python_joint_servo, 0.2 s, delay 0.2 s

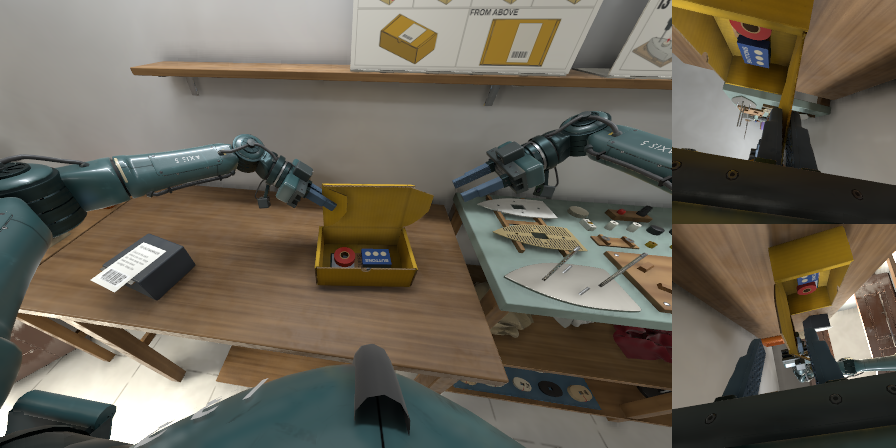R joints 94 44 -97 58 -31 82 -86, 566 -209 196, -8 81 -58, -100 -9 1, 42. L joints 88 45 -94 85 -42 50 -66, 537 83 147, 6 -82 -57, 100 8 0, 6. Torso joints 284. Base. Head 8 42. Camera 112 12 469, 74 10 -67, 14 -99 0
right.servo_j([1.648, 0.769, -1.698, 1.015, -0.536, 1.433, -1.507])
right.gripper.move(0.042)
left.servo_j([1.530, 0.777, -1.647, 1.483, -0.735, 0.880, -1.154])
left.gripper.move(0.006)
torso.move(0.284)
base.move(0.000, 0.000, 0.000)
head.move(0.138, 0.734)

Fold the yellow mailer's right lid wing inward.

right.servo_j([1.638, 0.729, -1.697, 0.959, -0.538, 1.443, -1.519])
left.servo_j([1.530, 0.776, -1.647, 1.481, -0.734, 0.881, -1.154])
left.gripper.move(0.004)
